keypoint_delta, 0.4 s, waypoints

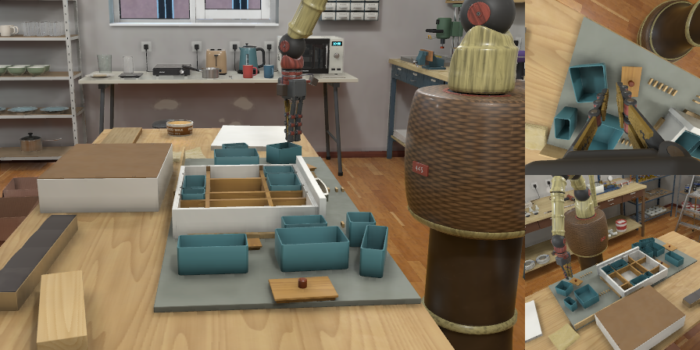R 93 392 1902, 1 100 -1, 53 -1 -85, 16. Base. Camera 509, 0 27 96, 100 0 0

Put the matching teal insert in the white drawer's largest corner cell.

R501509519499501502501501503 B500500500
